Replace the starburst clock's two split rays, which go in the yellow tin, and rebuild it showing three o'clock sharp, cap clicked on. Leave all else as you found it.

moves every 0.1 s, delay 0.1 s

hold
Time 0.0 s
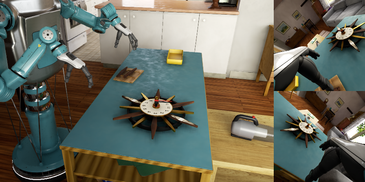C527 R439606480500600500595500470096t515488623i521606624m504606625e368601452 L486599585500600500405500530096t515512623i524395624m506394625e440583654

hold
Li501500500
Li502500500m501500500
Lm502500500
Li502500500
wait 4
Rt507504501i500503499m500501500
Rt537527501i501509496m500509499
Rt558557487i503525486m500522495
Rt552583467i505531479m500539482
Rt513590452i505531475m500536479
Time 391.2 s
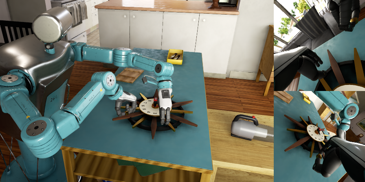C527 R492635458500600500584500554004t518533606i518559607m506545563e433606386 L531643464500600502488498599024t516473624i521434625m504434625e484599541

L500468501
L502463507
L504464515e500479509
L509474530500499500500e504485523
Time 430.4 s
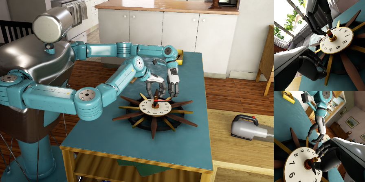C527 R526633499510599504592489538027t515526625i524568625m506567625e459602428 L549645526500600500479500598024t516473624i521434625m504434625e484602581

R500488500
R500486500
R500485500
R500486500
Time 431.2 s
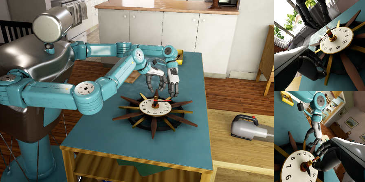C527 R525624499510599504592489538026t515526625i524568625m506567625e459597429 L549645526500600500479500598024t516473624i521434625m504434625e484602581

hold
R497499495t500495500i500505500m500505500 L500494500
R493497489t500489500i500510500m500511500 L500487500
R487494482499501501500t500484500i500515500m500516500 L500477500
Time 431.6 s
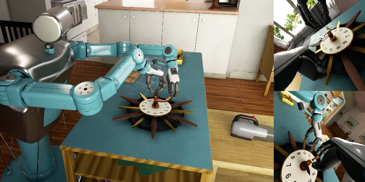C527 R525624498510599504592489538031t515524625i524570625m506570625e459597428 L549643526500600500479500598024t516473624i521434625m504434625e484602581

R483492476t500482500i500517500m500518500 L499469501500499500500t499503500i500497500m500497500
R478490468500501502500t500482500i500517500m500517500 L495462506500497500500t499508500i500491500m500491500
R475489462499502503500i500512500e487494464 L490459512500493500500t500513500i500486500m500486500
R473488460499503504500e484492463 L482463521500488500500t500517500i500483500m500483500
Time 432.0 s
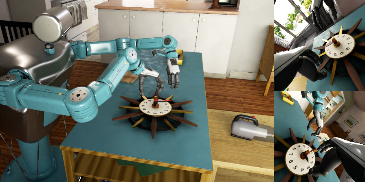C527 R517620486508600504593491536072t515504625i524590626m506591626e456597417 L548629528500600500476500597034t515478624i521429625m504429625e483596582

R473488460498503504500 L474471529500484500500t500519500i500482500m500482500
R473488459498503504500 L470478534500482500500t500516500i500485500m500485500e472491551
R473487459498503504500 L469483535500483501500e468492547
R474488461499502504500 L470486534500486501500
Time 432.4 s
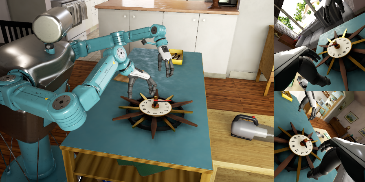C527 R505615469504600501595496532080t515499625i524594626m506594626e448594402 L537618541501600500454500589075t515498625i521408625m504408625e475591601

R476489465499502503500 L472486531500488501500
R480492470 L477488526500492501500
R484493475499501502500 L482490520500495501500
R488494482 L487491515
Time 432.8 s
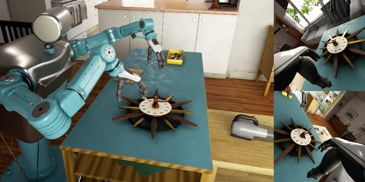C527 R495611455501600500595499530080t515499625i524594626m506594626e439593391 L526612553500600500441500581080t515501624i521406625m504406625e463590615

R491496488 L492493510500499500500
R496498494 L496496505
hold
hold
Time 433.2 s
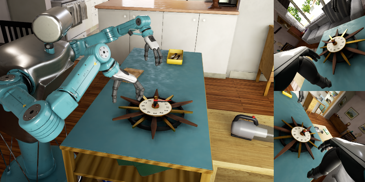C527 R492610451500600500596500530080t515499625i524594626m506594626e435592387 L523610557500600500439500580080t515501624i521406625m504406625e460590618

hold
hold
hold
hold
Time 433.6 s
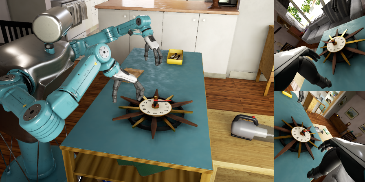C527 R492610451500600500596500530080t515499625i524594626m506594626e435592387 L523610557500600500439500580080t515501624i521406625m504406625e460590618

hold
hold
hold
hold
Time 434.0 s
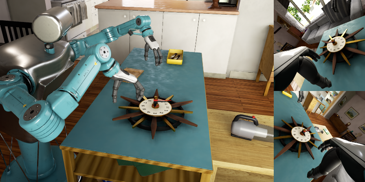C527 R492610451500600500596500530080t515499625i524594626m506594626e435592387 L523610556500600500439500580080t515501624i521406625m504406625e460590618

done
